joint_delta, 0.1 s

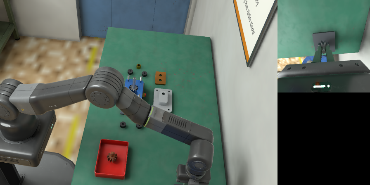R joints 8 69 35 0 76 -101, 769 -160 87, 0 0 -100, 100 6 0, 13. Torso joints 513. Base. Camera 591 -696 1175, -4 66 -75, 99 14 6

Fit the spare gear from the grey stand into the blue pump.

R476447572500482523487 B500500500
